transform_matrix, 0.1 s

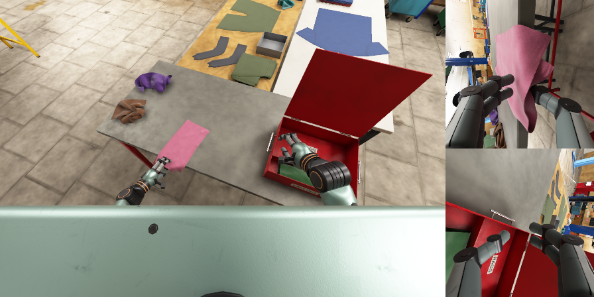R 419 -239 1071, 75 16 -64, 63 14 77, 30, tips 0 -24 145, 12 23 147, -12 23 146. L 424 278 864, 82 -43 -38, -33 18 -93, 18, tips 0 18 145, 12 -16 146, -12 -17 146. Base. Head 0 63. Camera 114 0 1638, 45 0 -89, 0 -100 0
right matrix: -0.207 0.629 0.749 0.419 0.978 0.136 0.157 -0.239 -0.003 0.765 -0.644 1.071; gripper: 0.030; thumb: 0.000 -0.024 0.145; index: 0.012 0.023 0.147; middle: -0.012 0.023 0.146
left matrix: -0.462 -0.333 0.822 0.424 -0.887 0.175 -0.428 0.278 -0.001 -0.926 -0.376 0.864; gripper: 0.018; thumb: 0.000 0.018 0.145; index: 0.012 -0.016 0.146; middle: -0.012 -0.017 0.146
base: 0.000 0.000 0.000
head: 0.001 1.101

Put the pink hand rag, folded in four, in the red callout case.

right matrix: -0.207 0.630 0.749 0.419 0.978 0.135 0.157 -0.240 -0.002 0.765 -0.644 1.071
left matrix: -0.463 -0.332 0.822 0.423 -0.886 0.175 -0.428 0.278 -0.002 -0.927 -0.376 0.863; gripper: 0.010; thumb: 0.000 0.014 0.145; index: 0.012 -0.012 0.147; middle: -0.012 -0.014 0.146
head: -0.001 1.100
